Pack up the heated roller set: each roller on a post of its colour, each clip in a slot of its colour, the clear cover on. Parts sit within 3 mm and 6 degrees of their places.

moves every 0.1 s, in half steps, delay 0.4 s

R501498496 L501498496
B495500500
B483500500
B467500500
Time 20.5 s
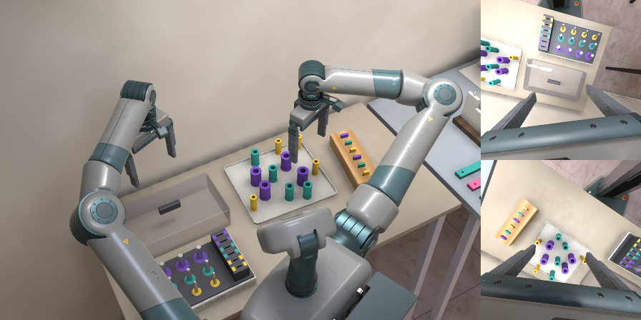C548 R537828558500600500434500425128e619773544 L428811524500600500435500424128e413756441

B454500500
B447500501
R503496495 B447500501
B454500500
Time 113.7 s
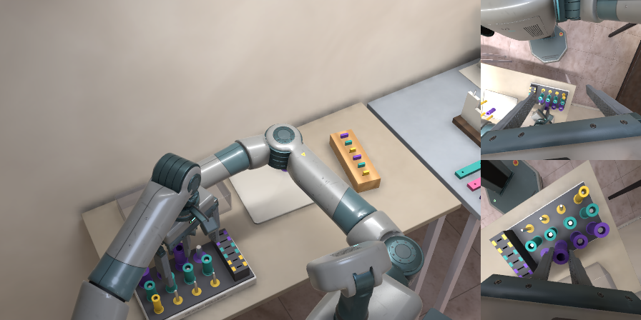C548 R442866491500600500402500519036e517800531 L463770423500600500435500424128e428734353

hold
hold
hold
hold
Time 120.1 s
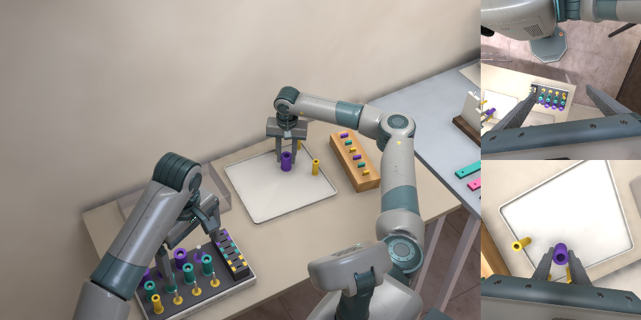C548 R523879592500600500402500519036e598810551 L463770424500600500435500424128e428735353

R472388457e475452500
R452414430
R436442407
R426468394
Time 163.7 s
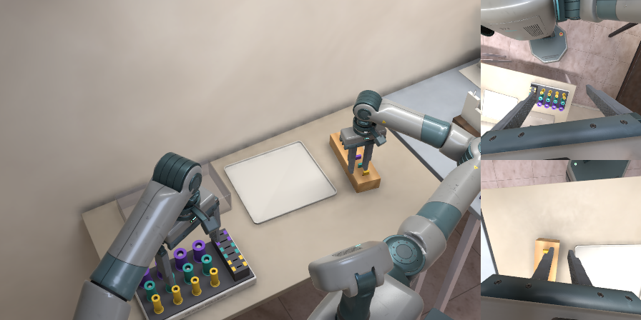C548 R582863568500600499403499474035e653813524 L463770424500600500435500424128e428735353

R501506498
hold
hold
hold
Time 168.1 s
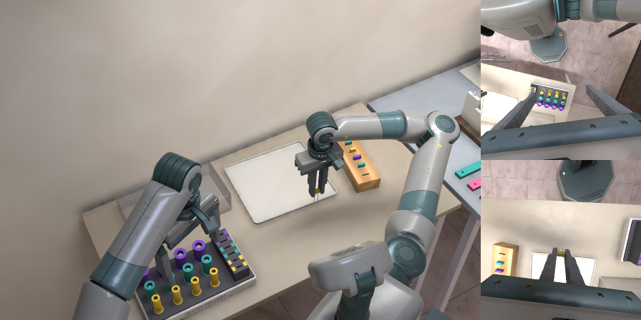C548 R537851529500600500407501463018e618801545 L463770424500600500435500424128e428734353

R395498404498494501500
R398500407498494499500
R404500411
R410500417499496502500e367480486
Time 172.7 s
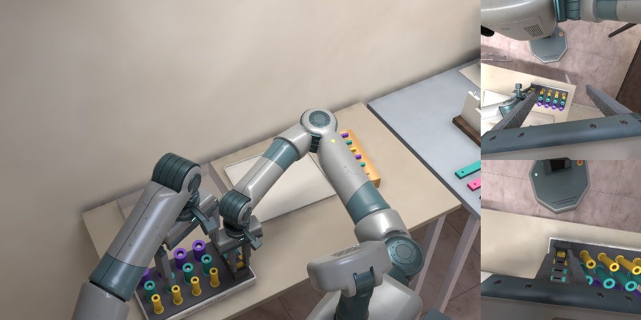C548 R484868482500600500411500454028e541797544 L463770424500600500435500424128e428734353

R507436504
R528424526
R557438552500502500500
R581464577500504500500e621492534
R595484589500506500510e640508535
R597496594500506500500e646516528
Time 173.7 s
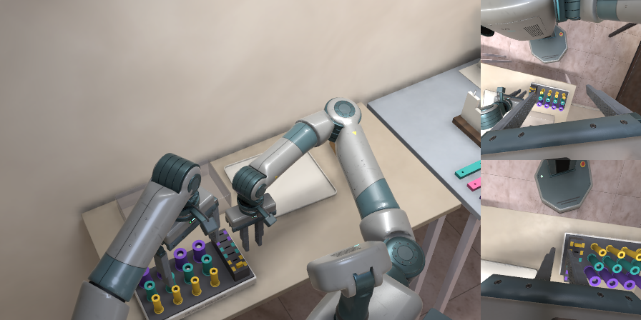C548 R498856495499600500410499456039e567792550 L463770424500600500435500424128e428734353

R599504594502506499500
R597504594502506499500e636524478
R597504594502506499500
R596504591501506498500
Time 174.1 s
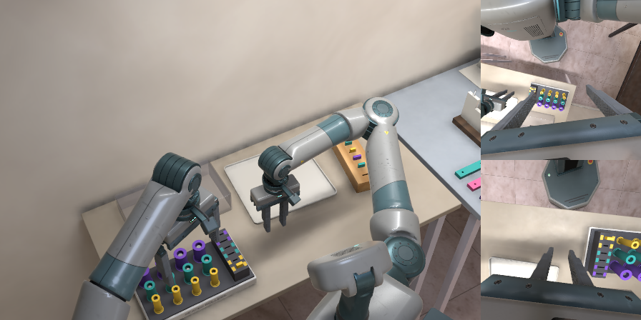C548 R514857512500600499409499459038e593798551 L463770424500600500435500424128e428735353

R598504592
R597504594502506499500
R597504594502506501500
R597504594502506499500
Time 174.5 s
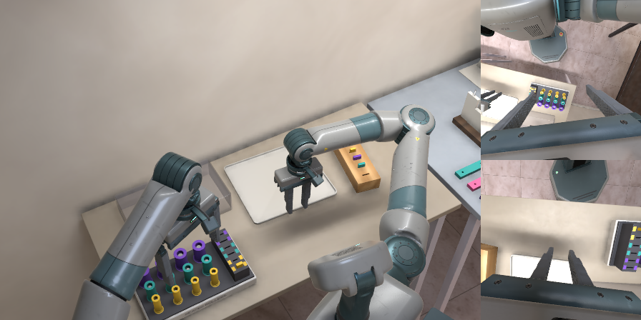C548 R531858529500600499407499462038e616802546 L463770424500600500435500424128e428734353

R597504594502506499500
R596504591
R595504593502506499500
R597506594
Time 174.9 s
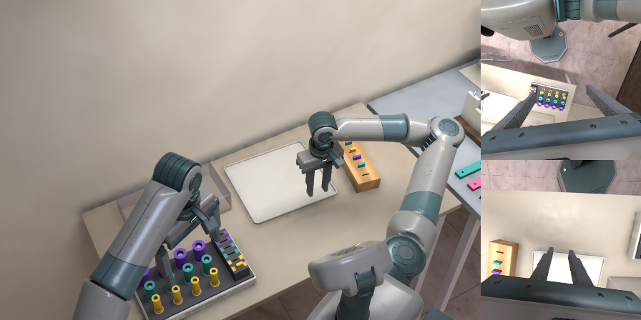C548 R548859545499600499406499466038e633807539 L463770424500600500435500424128e428734353

R595508593502506499500
R591512588502506501500
R583518580
R566528563502504499500
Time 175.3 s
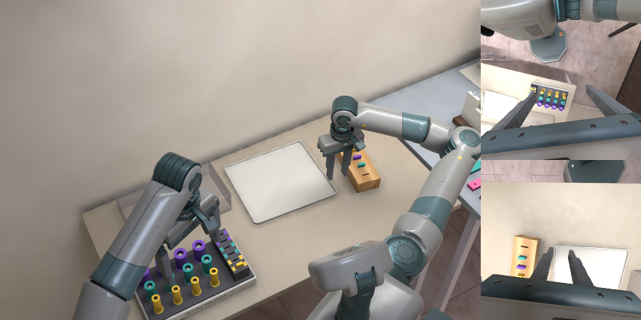C548 R565860561500600499405499468038e644810532 L463770424500600500435500424128e428735353

R548534546
R526534526
R512526511
R502516501
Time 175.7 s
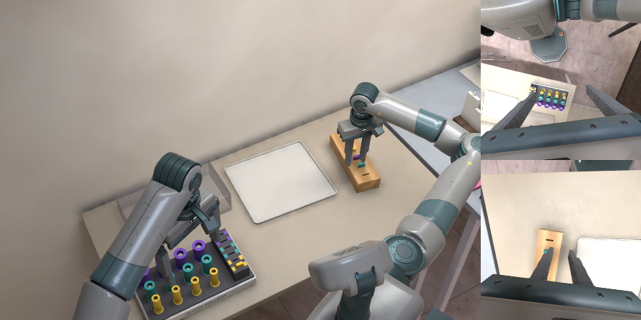C548 R580863576499600499404499471038e649811528 L463770424500600500435500424128e428735353

hold
hold
hold
hold
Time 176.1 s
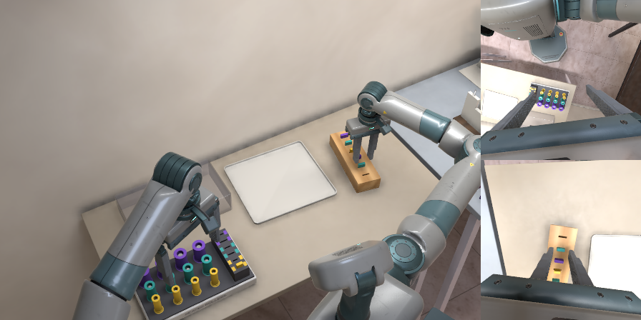C548 R585869581500600499404500472038e650812527 L463770424500600500435500424128e428735353

hold
R499496498
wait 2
R499512496
R499528496
R501538496500502500500
R501534498
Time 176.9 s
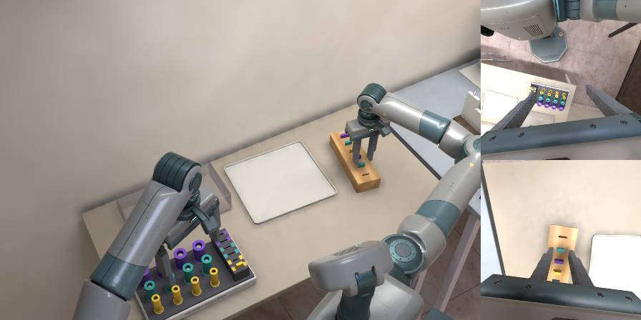C548 R585870581500600500404500472038e650812527 L463770424500600500435500424128e428735353

R501522498
R499510498
hold
hold
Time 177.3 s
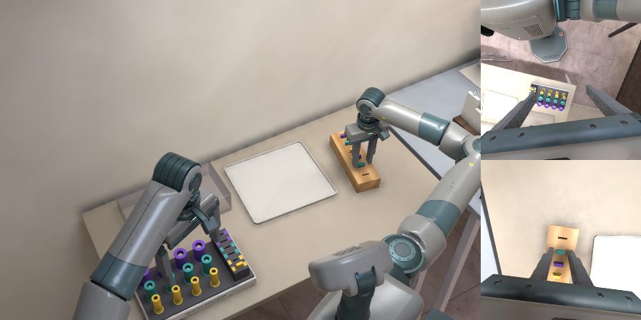C548 R585875581500600500404500473038e650812527 L463770424500600500435500424128e428735353

R501498498
R501498498500500500461
hold
hold
hold
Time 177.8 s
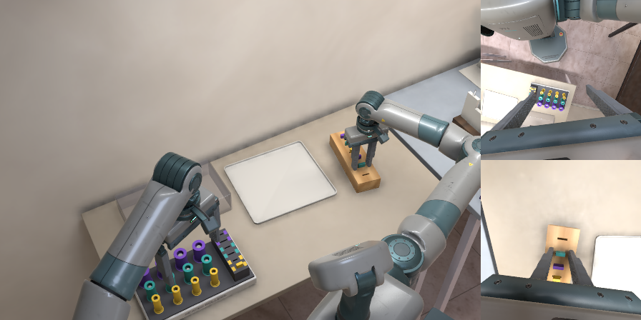C548 R584877581500600500404500473038e650812527 L463770424500600500435500424128e428735353

R501482496
R501454496
R499418496
R496388493500498500500
R476384479500496500500
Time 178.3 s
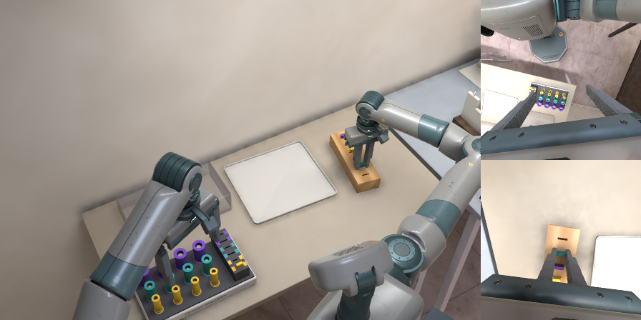C548 R584877581500600500404500473022e650812527 L463770424500600500435500424128e428735353

R448400455500494500500
R421430432
R404458417500494500500
R396478409498494499500e450486532
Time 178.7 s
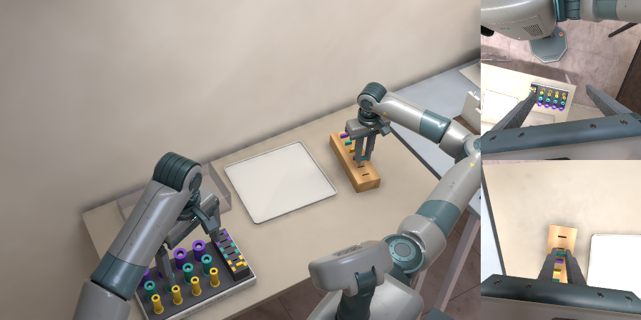C548 R584863581500600500404500472022e649811528 L463770424500600500435500424128e428735353

R392490408498494499500e443482535
R390494405498494501500e437478537
R390498405498494501500e430476539
R392498406498494501500
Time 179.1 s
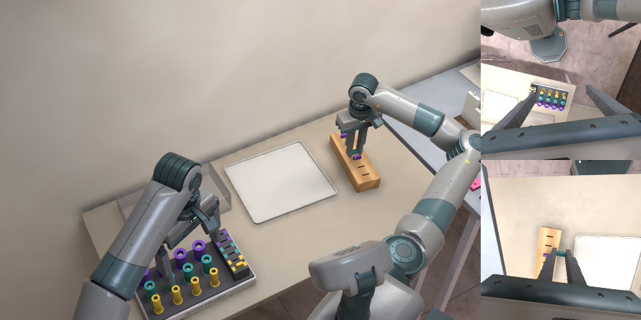C548 R571852570500600501405500469022e642809533 L463770424500600500435500424128e428734353

R390498405498494501500
R390498405
R390500405499494502500
R390498407499494502500e387474537
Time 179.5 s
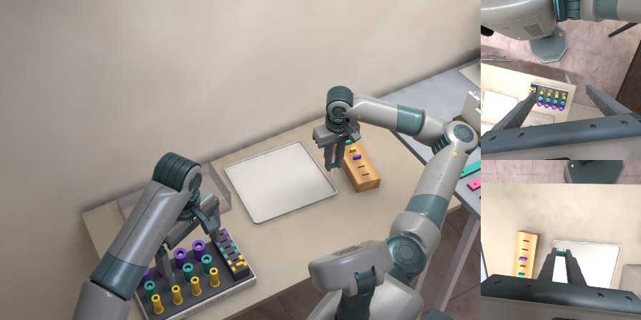C548 R552851554500600501406501466022e631805540 L463770424500600500435500424128e428735353

R390498407e378470532
R390498405498494499500e371470528
R392498406498494499500e364470520
R392500406499494502500e362476513
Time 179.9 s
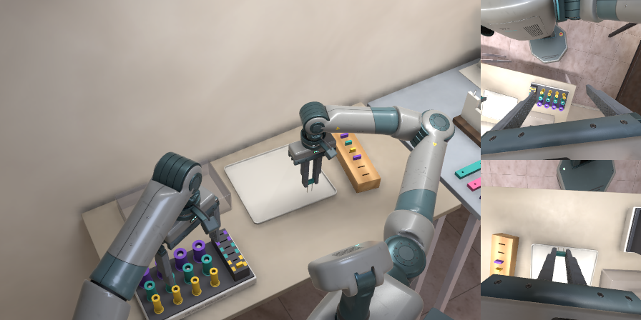C548 R533851539500600501407500463022e613801547 L463770424500600500435500424128e428734353

R394498408499494502500e362476505
R399498412499494502500e366478498
R404498417e372480491
R411498423499496502500e382484486
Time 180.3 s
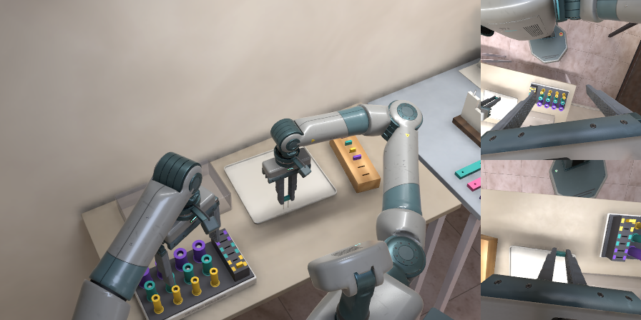C548 R517851525501600500408501460022e596797550 L463770424500600500435500424128e428734353

R419498429499496502500e391488482
R428500436499496502500e404494481
R434500443499496502500e414494480
R443502450
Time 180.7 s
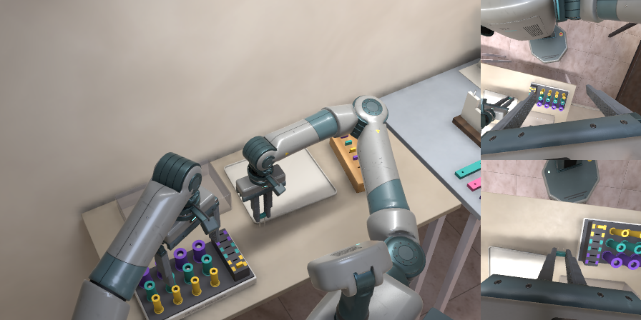C548 R497851509501600500410501457022e567791550 L463770424500600500435500424128e428734353

R451504458
R465510468500498500500
R480518480
R492522490
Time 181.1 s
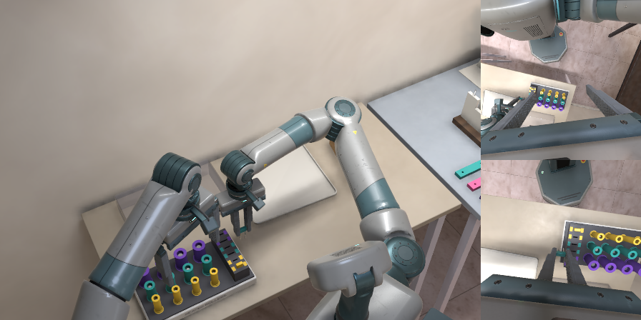C548 R484851498500600500411500455022e552790546 L463770424500600500435500424128e428734353

R499520496499500502500
R501514498
hold
hold
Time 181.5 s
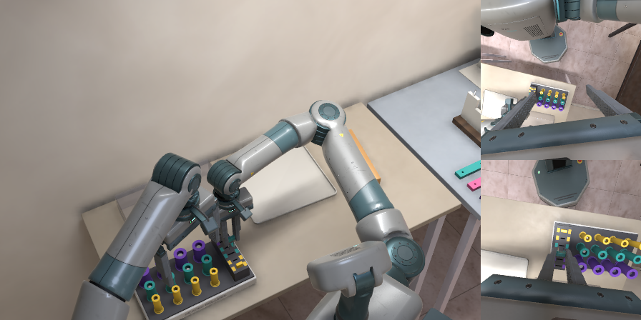C548 R478854493501600500411501454022e545791544 L463770423500600500435500424128e428734353

hold
hold
hold
R504498501
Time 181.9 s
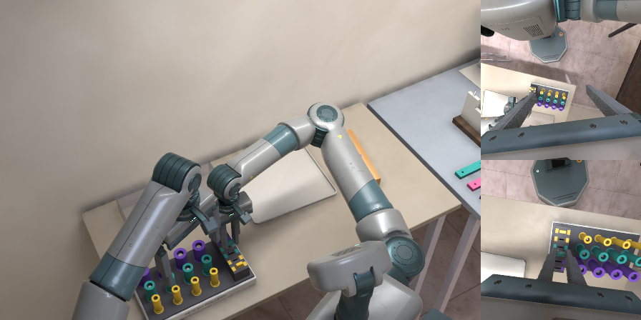C548 R478856493500600500411500454022e545792545 L463770424500600500435500424128e428734353

hold
hold
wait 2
R502502499
R502508499
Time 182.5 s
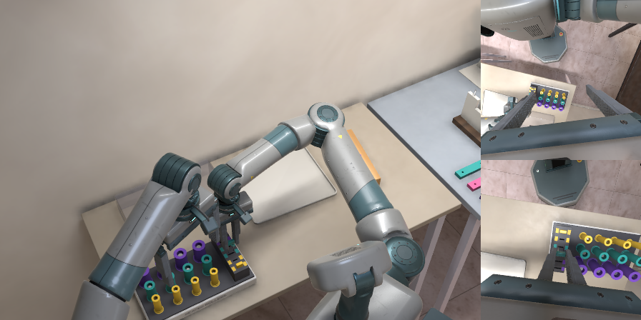C548 R478856493500600500411500454022e545792545 L463770424500600500435500424128e428734353

R502514499
R502518499
R501514498
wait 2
R502498499
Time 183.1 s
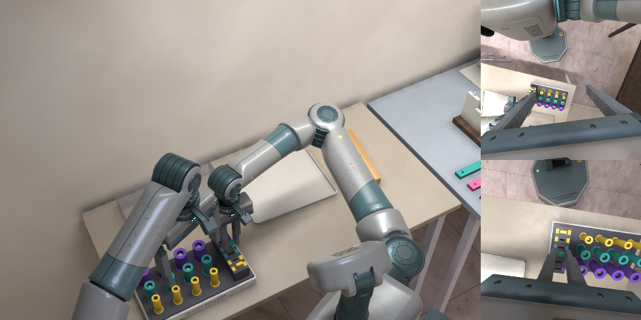C548 R478858493500600500411500454022e545794545 L463770424500600500435500424128e428734353

R502498499
hold
R502508499
R502528499
R502542499
R500546500e497526503
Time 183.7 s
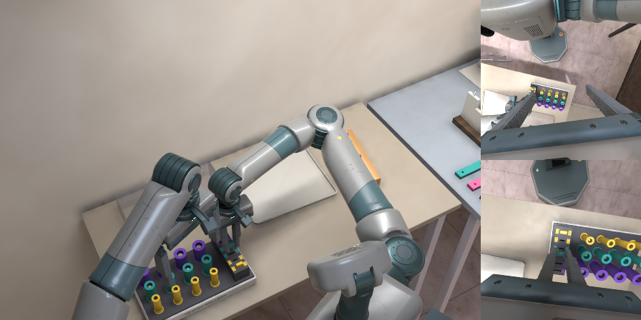C548 R478859493500600500411500454022e545794545 L463770424500600500435500424128e428734353

R501536498e496518501
R501522498
R502508499500500500510
hold
